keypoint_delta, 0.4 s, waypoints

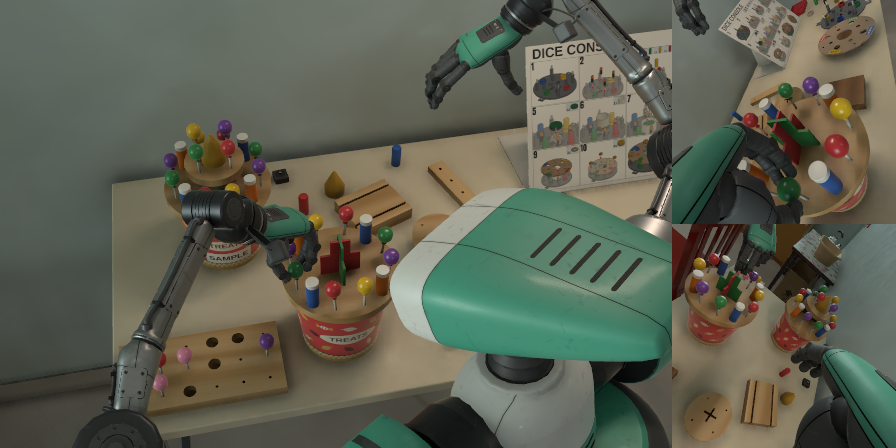R 227 796 1024, 1 100 0, -98 1 -21, 96, tips 15 -25 116, 21 120 116, 4 118 118, -12 118 115, -28 114 95. L -66 911 755, 7 100 -3, -70 3 -71, 20, tips 15 -29 124, 24 -64 125, 6 -64 125, -10 -43 56, -22 -42 51. Base. Camera 1126, 0 73 68, 100 0 0

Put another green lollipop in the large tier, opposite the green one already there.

R488592482500501500500500500t500498498i500497502m500498501r500497501l500499501 L492471494493501492509500508t500505500i500494500m500494500r500502503l500501502
